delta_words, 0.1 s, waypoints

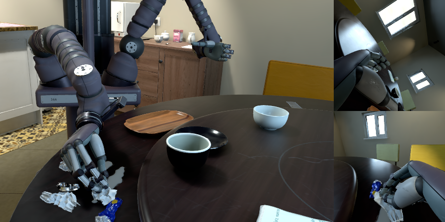R -120 369 570, 46 70 -54, -50 -30 -81, 0, tips 14 38 140, 24 42 141, 7 49 142, -9 36 58, -23 36 52. L 175 150 1228, -43 -15 -89, -90 -3 44, 114, tips 15 24 137, 21 -109 141, 4 -109 141, -13 -110 136, -28 -111 118. Camera 359, 2 33 94, 100 -5 0

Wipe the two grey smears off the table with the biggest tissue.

R down 6 near 5 tipaway 0t501508498i499496498m499494497r500500500l500500500 L up 1 tipaway 0
